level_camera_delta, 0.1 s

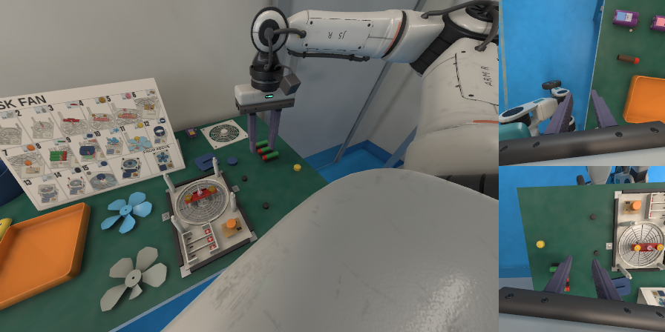R 36 302 373, 1 100 -1, -96 0 -28, 44. L -408 309 -117, 0 100 -1, -67 0 74, 40. Base. Head -42 46. Camera 444, 0 72 69, 100 0 0

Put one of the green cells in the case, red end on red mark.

R510502523501533500500 L500500500 B500500500
